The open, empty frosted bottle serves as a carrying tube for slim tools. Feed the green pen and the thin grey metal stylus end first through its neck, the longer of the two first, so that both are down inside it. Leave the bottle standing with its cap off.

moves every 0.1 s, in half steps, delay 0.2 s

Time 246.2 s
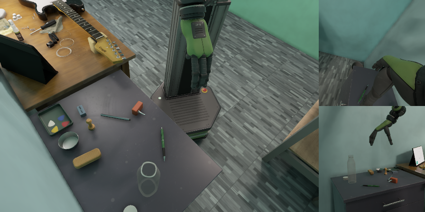C554 R532599356500600500525500403096t515488623i521606624m504606625r487607622e491486375

hold
Rm500498500
Ri498500500m500481499r500489501
Ri496500500m500456485r500458494
Ri495500500m502445462r502437467
Rm502459456r503450448
Ri498500500m502483469r502478458
Rr501496479
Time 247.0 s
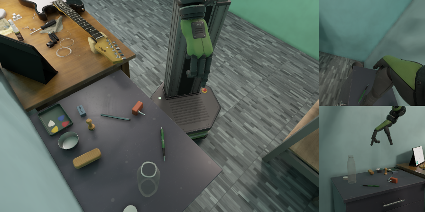C554 R532599356500600500525500403073t515488623i516605624m505547591r489543591e491486375

Rm500499494r500499493
Rt500501500i500499500m500500496r500500495
R497498496500496500500t500509501i500491501
R494496493499488502500t500513501i500489501r500501498
R492494489498480504500t500514499i500485495
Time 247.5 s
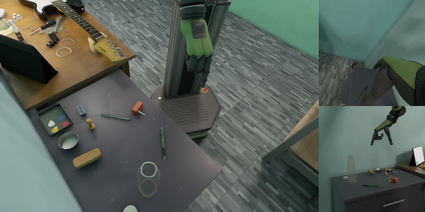C554 R532599356500600500526500404067t515491624i516602625m506544575r490540567e490486376

R489492486498476504500t500512493i500486489
R490490484497472501500t500513486i500486483
R489490481496466500500t501511485i501489488
R488490479493460501500t501512489i501490494
R489488477489454499500t501512495i501490499
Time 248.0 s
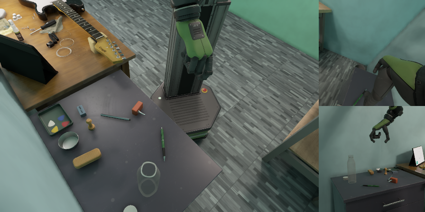C554 R529597352498600498546499411035t516512614i516579611m506544575r490540566e480488382

R487488476487450498500i501495500
R484490477486448498500t501503499i501495500
R483492481486448498500t500499500i500499500
R480492482486448498500t500501498i501493497m500500498r500500498
R476490484487448498500t500501500i500498500m500500499r500499500
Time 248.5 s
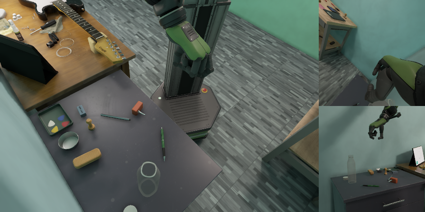C554 R525594345503599486583489445017t517524607i517568608m506544575r490540566e463497396

R475488488487450498500t500504500r500500501
R473488492487452498500t500506499i500495499r500500499
R473486496487454498500t501512496i502489495m500500497r500500497
R474486499487458498500t500501500i500501500m500500501r501500500
R477486498489464499500t500497502i499506502r500500502
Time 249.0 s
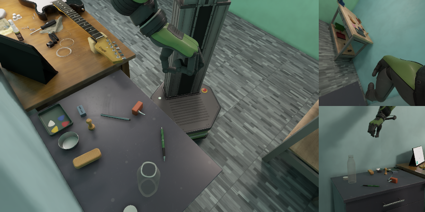C554 R519591341513597478597484485009t517529606i518563607m506544573r490540565e461499398

R480486499490470498500m500500502r500500502
R484488501492474498500m500500501
R488492501494482499500t500499500
R496496500
hold
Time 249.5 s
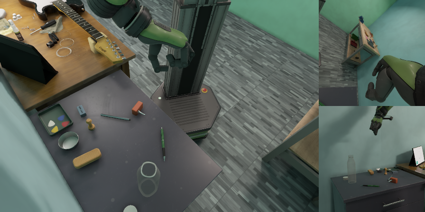C554 R513587341522594473597482517012t517528607i517566608m506544574r490540566e461499397

hold
hold
R502504501
R502512501e501512498
R500522500e501522498
R501528498e501530498
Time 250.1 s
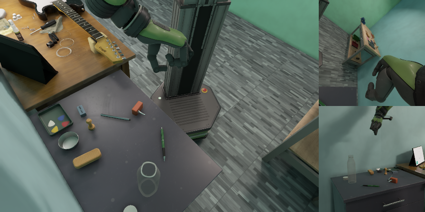C554 R513588341522594473597482518012t517528606i517566608m506544574r490540566e461500397

R501534498e501536498
R500542500e500540500
R500550500e500544500
R501554498e500546500
R503550499e500544500
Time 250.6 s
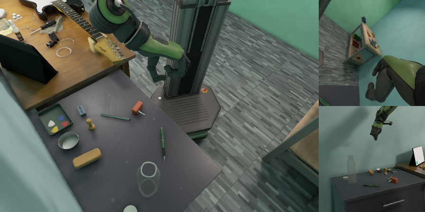C554 R513599341522594473597483517012t517528606i517566608m506544574r490540566e461510397

R503548499e500544500
R501544498e500544500
R501546498e500544500
R502546496e500544500
R501546498e501544498
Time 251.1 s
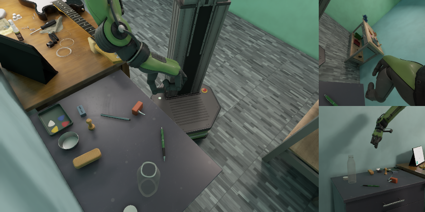C554 R513612341522594473597483517012t517528606i517566608m506544574r490540566e461523397

R501546498e501544498
R501546498e500544500
R504546497e500544500
R504546497e500544500
R501546498e500544500
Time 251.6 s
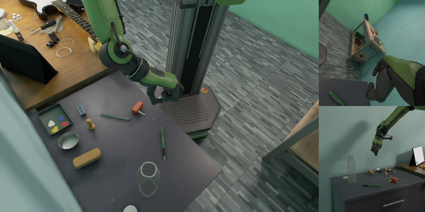C554 R513623341522594473597483517012t517528606i517566608m506544574r490540566e461533397

R501546498e500544500
R501546498e500544500
R501546498e500544500
R501548498e500544500
R501546498e501544498
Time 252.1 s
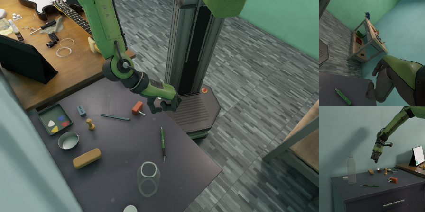C554 R513637341522594473597483517012t517528606i517566608m506544574r490540566e461548397

R501546498e501542498
R502546496e500544500
R503546499e500544500
R503546499e500544500
R501544498e500544500
